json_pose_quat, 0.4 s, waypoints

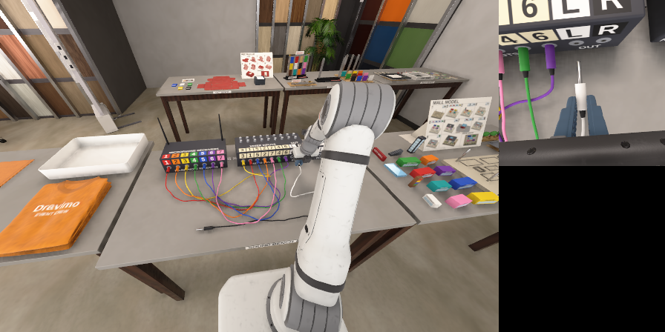R 611 -198 919, 32 0 -95, 0 -100 0, 13. Base. Camera 6 139 1491, 73 -10 -68, -13 -99 0
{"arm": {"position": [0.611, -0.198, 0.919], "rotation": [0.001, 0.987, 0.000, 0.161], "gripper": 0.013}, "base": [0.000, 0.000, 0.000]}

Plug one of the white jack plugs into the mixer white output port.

{"arm": {"position": [0.625, -0.197, 0.899], "rotation": [0.001, 0.987, 0.000, 0.162], "gripper": 0.000}}
